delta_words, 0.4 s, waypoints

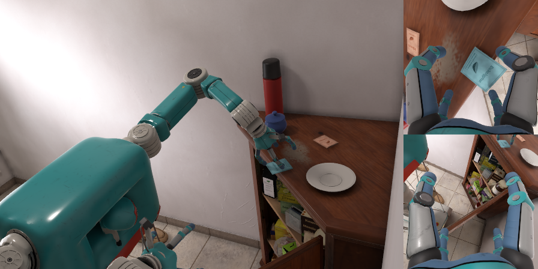R -168 649 594, 27 57 78, 75 38 -54, 126, tips 0 -73 123, 72 0 123, 0 72 123, -72 0 123. L 150 720 1040, 47 88 10, -2 12 -99, 101, tips 0 58 123, 57 0 123, 0 -57 123, -57 0 123. Camera 1153, -8 50 86, 99 16 0

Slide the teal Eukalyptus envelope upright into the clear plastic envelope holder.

R right 0 L left 30 down 20 near 6 tipnear 7 ccw 14 tipright 1 open 1t500500500i500500500m500500500r500500500
